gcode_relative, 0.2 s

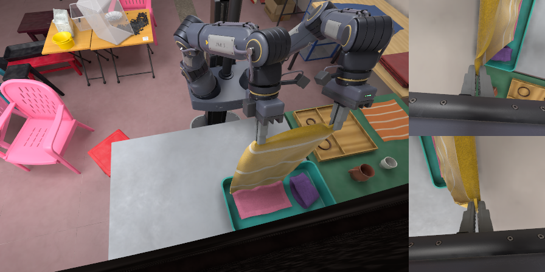R 612 -116 500, 44 1 -90, 90 1 44, 5. L 612 104 500, 44 0 -90, -90 -1 -44, 4. Base. Camera 839 -316 951, -50 11 -86, 20 98 1

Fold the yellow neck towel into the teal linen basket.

T1 G91 G1 X0.0 Y0.0 Z0.0 A0.0 B0.0 C0.0 S6.2
T2 G91 G1 X0.0 Y0.0 Z0.0 A0.0 B0.0 C0.0 S6.3
